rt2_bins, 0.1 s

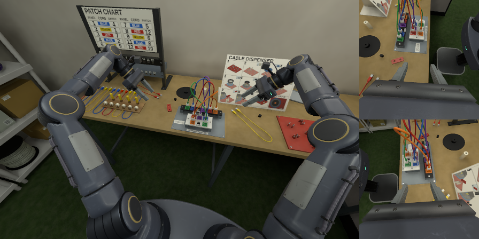R 618 -175 188, -1 62 -78, 100 0 0, 60. L 554 293 190, 0 -61 -79, -100 0 0, 60. Base. Camera 52 18 594, 66 15 -73, 22 -97 0

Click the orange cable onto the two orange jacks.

0 128 128 128 128 128 128 116 128 128 128 128 128 128 117 128 128 128
